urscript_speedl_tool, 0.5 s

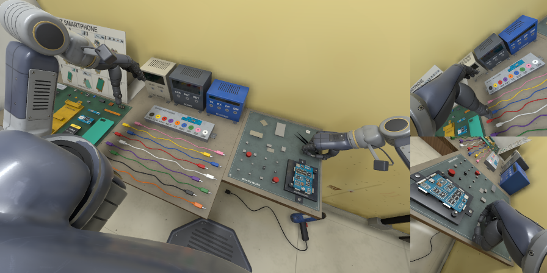R 406 561 290, -3 100 2, -92 -3 38, 4, tips 18 33 106, 18 60 108, 6 44 69, -9 40 61, -21 39 55. L -229 335 406, 0 100 0, -37 0 -93, 96, tips 15 12 123, 21 -106 124, 4 -106 125, -13 -107 122, -28 -104 102. Base. Camera 570, 0 83 56, 100 0 0

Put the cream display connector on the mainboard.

speedl(in_tool([0.104, 0.028, -0.034, -0.01, 0.00, 0.07]), a=5) # right
rq_move(255) # right
set_thumb([0.000, 0.000, 0.000]) # right
set_index([0.001, -0.002, 0.000]) # right
set_middle([0.000, 0.000, -0.008]) # right
set_ring([-0.002, 0.002, -0.004]) # right
set_little([-0.001, 0.003, -0.005]) # right
speedl(in_tool([0.000, 0.001, 0.000, 0.00, 0.00, 0.00]), a=5) # left
rq_move(0) # left
set_thumb([0.000, 0.000, 0.000]) # left
set_index([0.000, 0.000, 0.000]) # left
set_middle([0.000, 0.000, 0.000]) # left
set_ring([0.000, 0.000, 0.000]) # left
set_little([0.000, 0.000, 0.000]) # left
set_base([0.000, 0.000, 0.000])
